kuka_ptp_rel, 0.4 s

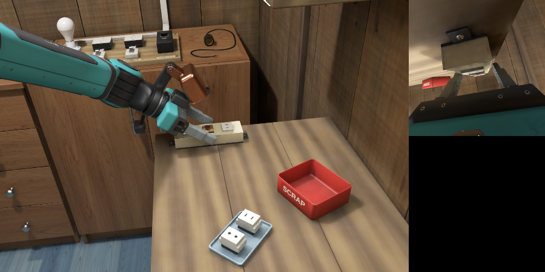R joints -16 -3 127 -69 48 106, 670 17 831, 58 -55 -59, 69 73 0, 70. Camera 137 -481 1290, 60 58 -55, 66 -75 -6

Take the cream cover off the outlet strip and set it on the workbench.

PTP_REL {A1 0.04, A2 0.10, A3 0.13, A4 -0.22, A5 -0.11, A6 0.29}
